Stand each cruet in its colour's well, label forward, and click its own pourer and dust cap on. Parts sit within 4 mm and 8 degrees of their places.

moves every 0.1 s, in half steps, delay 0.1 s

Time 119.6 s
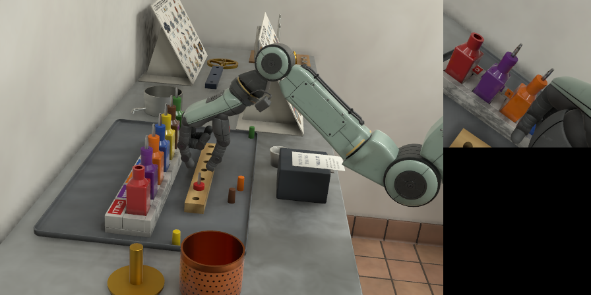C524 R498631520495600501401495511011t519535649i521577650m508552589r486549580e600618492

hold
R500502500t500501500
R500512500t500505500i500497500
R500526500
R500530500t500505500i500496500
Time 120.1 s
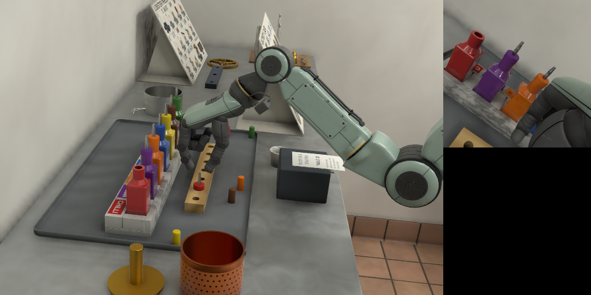C524 R498633520495600501401495511008t520537649i521576650m508552589r486549580e600618492

R502528499t500505500i500496500
R502520499t500504500
R500512500t500504500i501496500
Rt500504500i501496500
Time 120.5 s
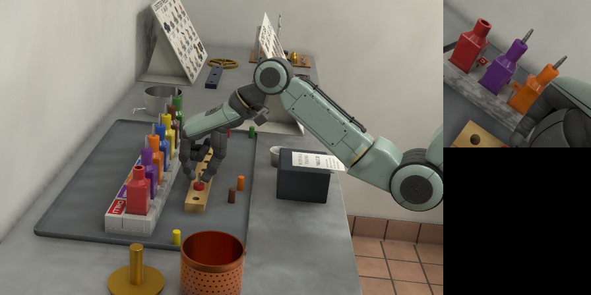C524 R498638520495600501401495511000t520543649i521571650m508552589r486549580e603620491

R500502500t500505500
Rt500505500i500496500
Rt500502499i500499499
Rt500505498i500495498m500500498r500500498
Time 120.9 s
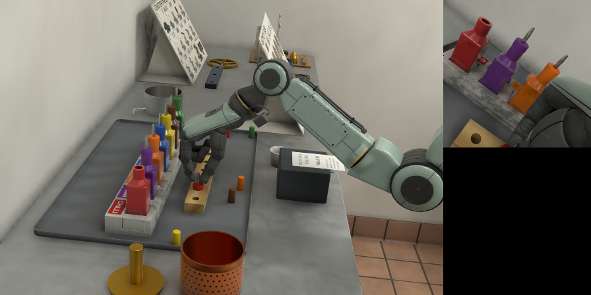C524 R498638520495600501401495511000t520546649i522568650m508552589r486549580e603620491

Rt501509497i501492497m500500496r500500496
R500496500t501508497
R500474500t501508497m500500496r500500496
R499448498m500500496r500500497
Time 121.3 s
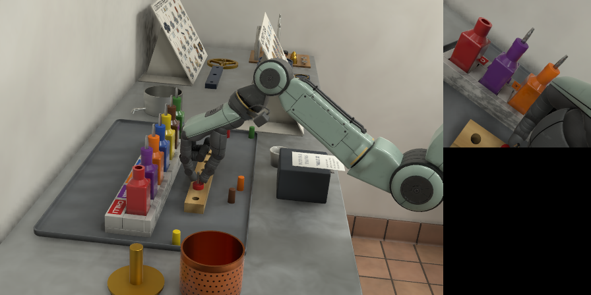C524 R498636520495600501401495511000t520547648i522568650m508553585r486549576e602619491

R491416492m500500496r500500497
R482396479m500500496r500501497
R461398454
R441416431m500500496r500501497
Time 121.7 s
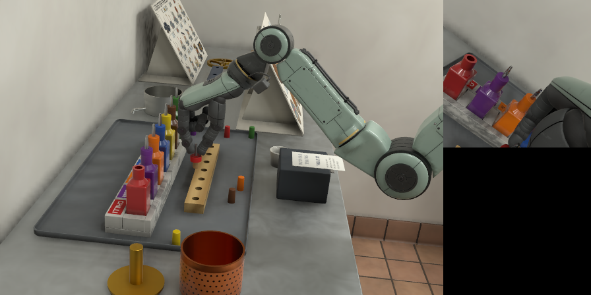C524 R493616515494600501401494511000t520547648i522568650m508553581r486550572e591613492

R428436417
R423452410m500500497r500501497
R425466413m500501498
R433476420
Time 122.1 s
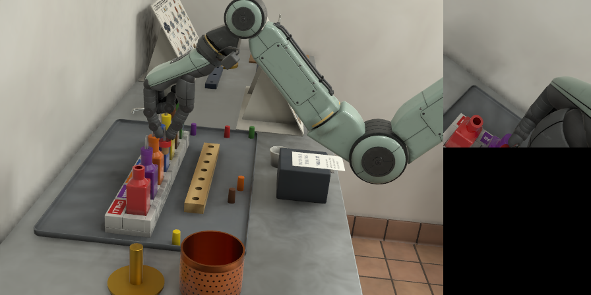C524 R477604496495600501401495511000t520547648i522568650m508553577r486551569e576602485

R453498443m500501499r500501499
R474516469
R490516490
hold
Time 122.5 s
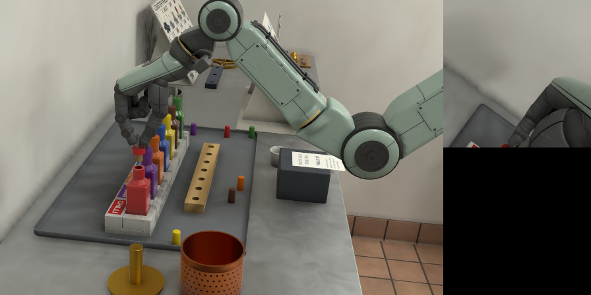C524 R470605487495600501401495511000t520547648i522568650m508554576r486552568e572600480

R501502502
hold
R500502500
R500510500
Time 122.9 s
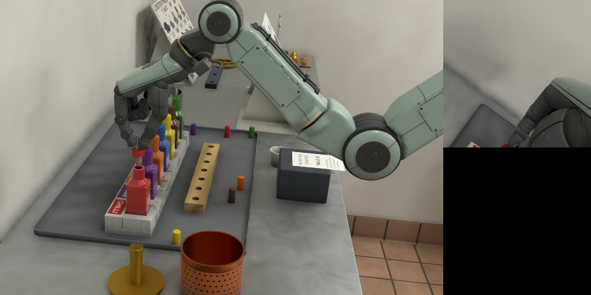C524 R470606487495600501401495511000t520547648i522568650m508554576r486552568e573600480

R503520500
R503522500
R503520500
R502518499
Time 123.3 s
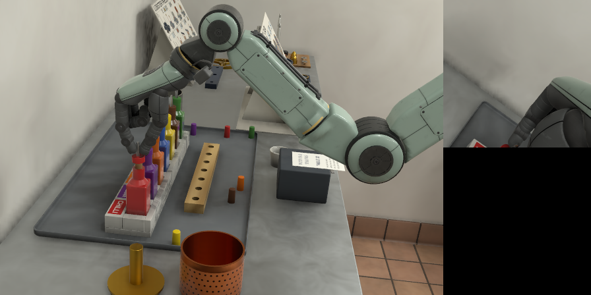C524 R470610487495600501401495511000t520547648i522568650m508554576r486552568e575602480

R502512499
hold
hold
hold
R500512500
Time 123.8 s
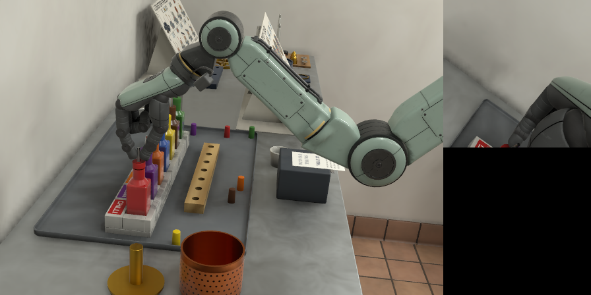C524 R470612487495600501401495511000t520547648i522568650m508554576r486552568e576603480

R500524500
R500530500
R500534500
R500536500
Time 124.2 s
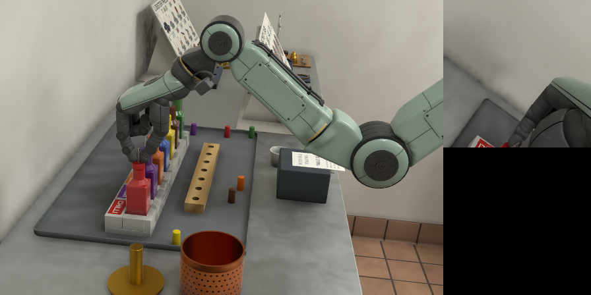C524 R470613487493600501401493511000t518547648i522568650m508554576r486552568e577604480

hold
hold
R498516501t501503499i501496499
R498502501t500501500i500500501
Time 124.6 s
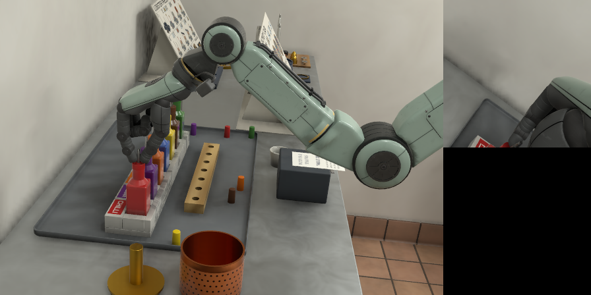C524 R471614487493600501401493511000t518548647i522568650m508554576r486552568e577604480

R497500500t500499500i500501500
R500496500
R503480500t500499499i500501499
R503460498t500499500i500501500
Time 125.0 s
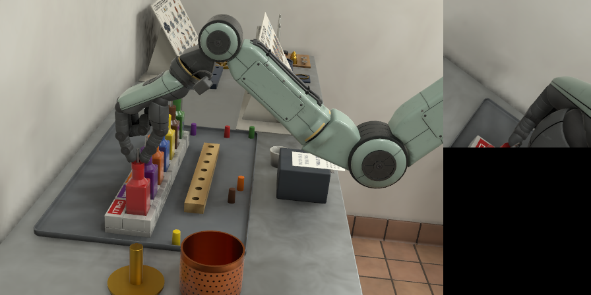C524 R470613487495600501401495511000t518546648i522570650m508554576r486552568e576603480

R515442486t500495500i499505500m500500501r500500501
R532446473t501490501i499509500m500501504r500498505
R552500459t501487501i498511500m500498508r500499506
R561562452t501490501i499507500m500499505r500499506
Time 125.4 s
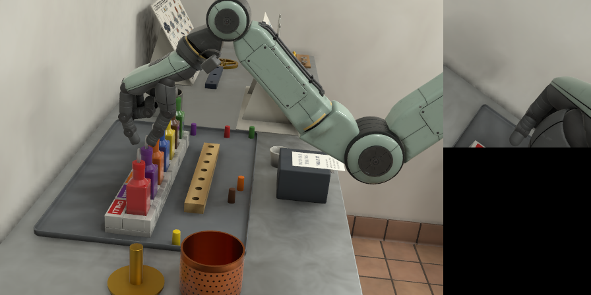C524 R475602483494600501401494511007t519539648i521576650m508554579r486550570e577604478

R558596454i499504500m500499507r500499506
R547604460t500497500m500500506r500499505
R534604472499498498500m500499505r500499504
R522596483m500500503
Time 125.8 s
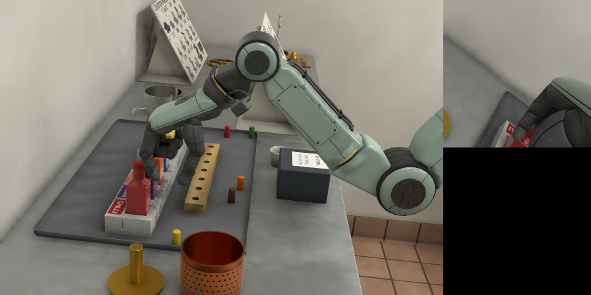C524 R487623474494600501401494511017t519532648i520582650m508553587r486549578e593617473

R511574492
R505548496r500500501
R502524499
hold
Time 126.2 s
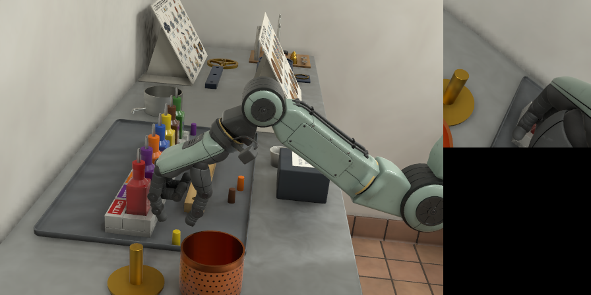C524 R489637472495600500401495510017t519531648i520582650m508552589r486549579e600620473

hold
hold
R500510500t500503500i500497500
R500524500t500504500i500495500
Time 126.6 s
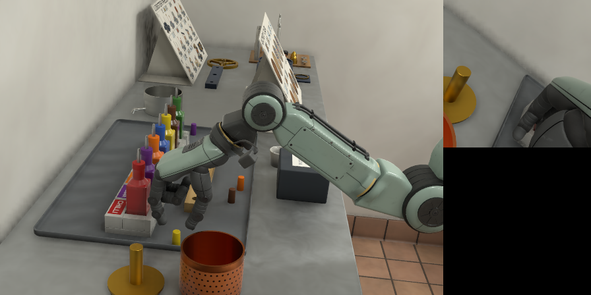C524 R489638472495600500401495510017t519531648i520582650m508552589r486549580e600620473

R500528500
R500524500t500503500i500495500
R500518500t500503500i501495500
R500510500t500503500i501495500
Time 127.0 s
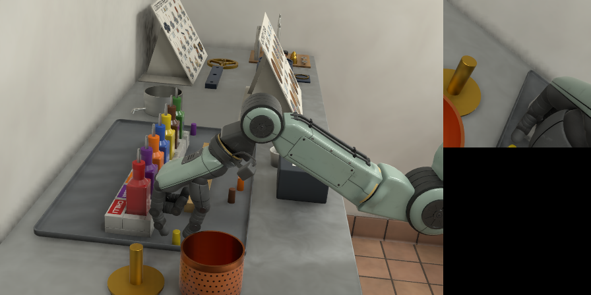C524 R489644472495600500401495510009t519536648i521576650m508553589r486549580e602621473

R500504500t500503500i501495500
Rt500503500i500495500
Rt500503500i500495500
Rt500504500i500495500
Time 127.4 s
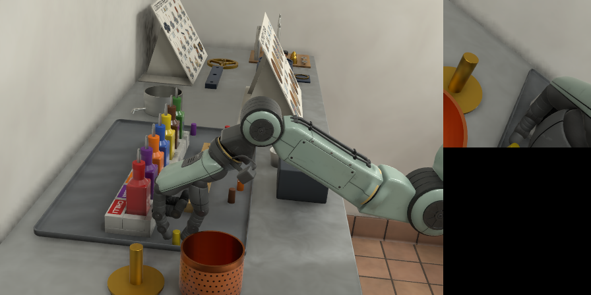C524 R489644472495600500401495510004t519539649i521570650m508553589r486549580e602622473

Rt500501500i500498499
Rt501505499i501495498m500500498r500500498
R501496502t501509497i502491496m500500496r500500496
R503476508t501510497
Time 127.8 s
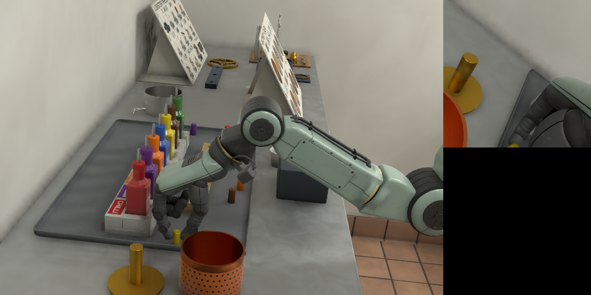C524 R489644472495600500401495510002t519539649i522568650m508553587r486549578e602622473

R506454521t501510497i501491497m500500496r500500496
R516440555m500500496r500500497
R524436592m500500496r500500497
R524440612m500500496r500501497
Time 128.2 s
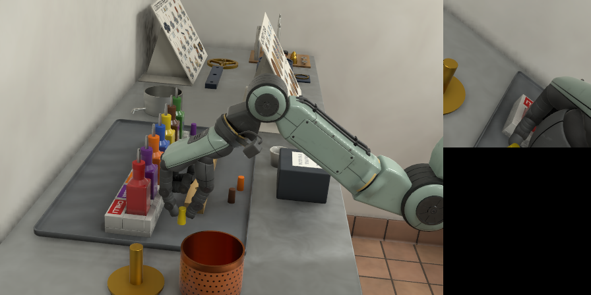C524 R493632484494600500401494510001t519540648i522568650m508553582r486549573e600620477

R517444620
R505444621m500500496r500501497
R494444619
R484444619502502499500m500501497r500501497
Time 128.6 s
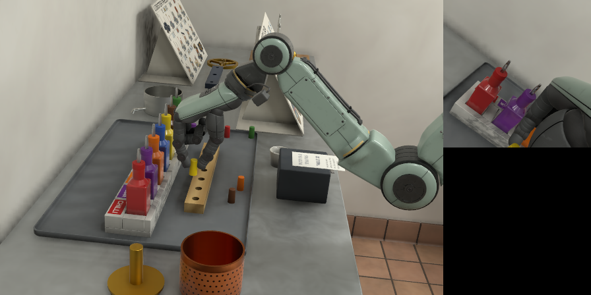C524 R494619510494600500401494510001t519540648i522568650m508553578r486550570e593615490

R476446618
R465446614
R454446609
R448448601
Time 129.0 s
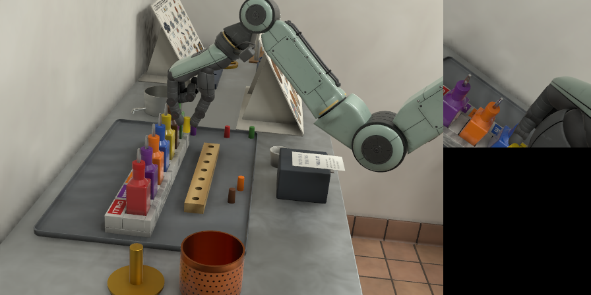C524 R487607536495600500401495511002t519540648i522568650m508554577r486551568e582601505

R447456589
R456474565
R470490537
R486498515
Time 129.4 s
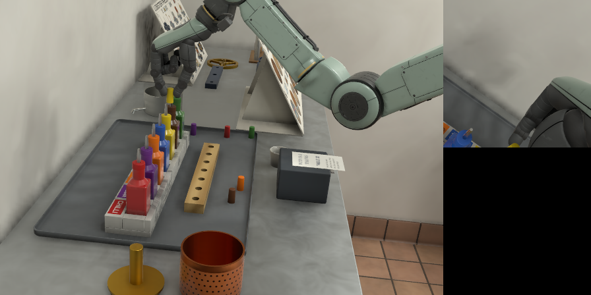C524 R477601551496600500401496511002t519540648i522568650m508554577r486551568e574588515

Rt503510498m500500499r500501499
hold
hold
hold
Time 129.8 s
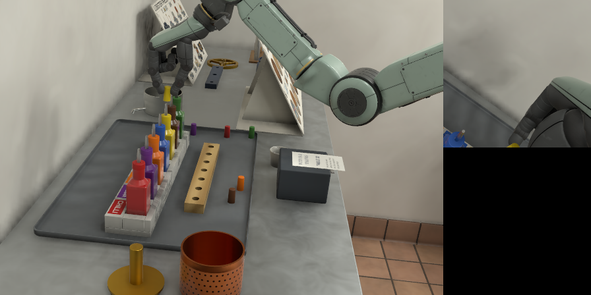C524 R477601551495600501401495511002t520540649i522569650m508554576r486552567e574588515

hold
R498508501
R498516501
R500526500
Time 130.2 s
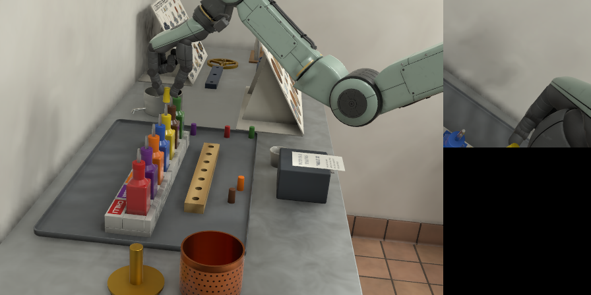C524 R477603552495600501401495511002t520540649i522569650m508554576r486552567e575589514

R499534498
R499534498
R500524500
R500512500
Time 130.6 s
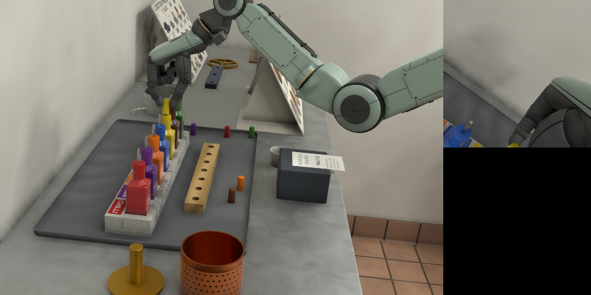C524 R476609551495600501401495511002t520540649i522569650m508554576r486552567e576591513

hold
hold
Rt501505499i501495499
R500500500t500499500i500499500
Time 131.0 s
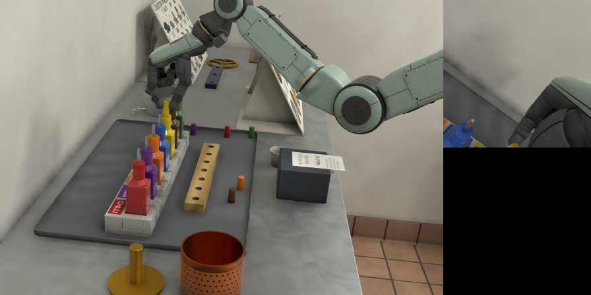C524 R476610551495600501401495511002t520540649i522569650m508554576r486552567e576592513

R500500500i500501500
Rt500499500
Ri500501500
Rt501499500i500501500
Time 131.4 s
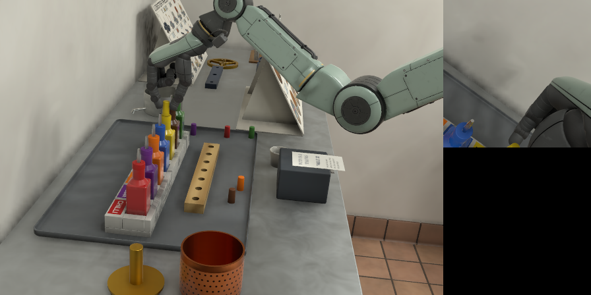C524 R476610551495600501401495511004t519539649i522570650m508554576r486552567e576592513

Rt500495500i499505500
Ri499505499
Rt500497500i499504500m500500502r500499502
R500496500t500504500i500498500m499499514r500497513
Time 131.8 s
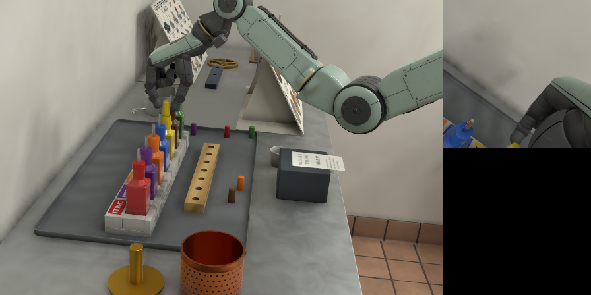C524 R476610551495600501401495511011t519534649i521575650m508554576r486552568e576592513

R500478500t500507500r500497512
R500462500i501496500
R500468500t500506500i501496500m500500503
R500484500t500505500i501496500
